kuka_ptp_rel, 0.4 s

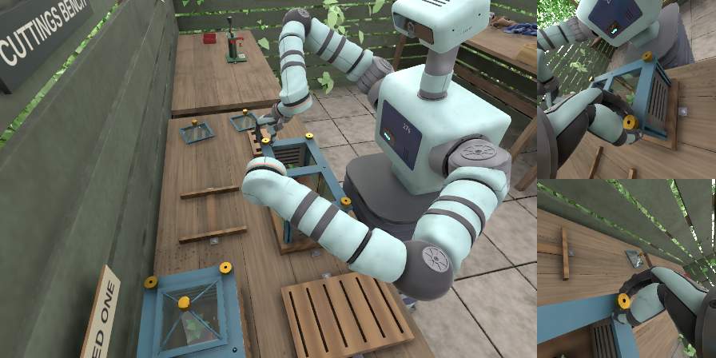R joints 126 55 -104 119 -132 112 -80, 477 -152 167, 0 0 -100, 63 -78 0, 27, tips 12 19 104, 20 59 105, 5 59 105. L joints 84 57 -55 88 -95 116 64, 478 150 168, 0 1 -100, 66 75 1, 26, tips 13 -20 104, 20 -59 105, 6 -59 105. Torso joints 194. Base. Camera 615 562 690, -15 -71 -69, -98 21 -1

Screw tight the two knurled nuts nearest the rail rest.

R: PTP_REL {A1 -5.05, A2 17.09, A3 2.10, A4 10.53, A5 -2.27, A6 -34.03, A7 -30.26}
R: GRIP(21.2)
R: SET_thumb({thumb_x -0.1, thumb_y 3.1, thumb_z 0.0})
R: SET_index({index_x 0.0, index_y -4.1, index_z 0.0})
R: SET_middle({middle_x 1.0, middle_y -3.6, middle_z 0.1})
L: PTP_REL {A1 -15.36, A2 7.15, A3 16.45, A4 20.43, A5 -10.52, A6 -25.92, A7 64.31}
L: GRIP(20.1)
L: SET_thumb({thumb_x -1.4, thumb_y -3.6, thumb_z 0.0})
L: SET_index({index_x 0.1, index_y 3.8, index_z 0.0})
L: SET_middle({middle_x 0.0, middle_y 3.4, middle_z 0.0})
SET_torso({t1 0.9})
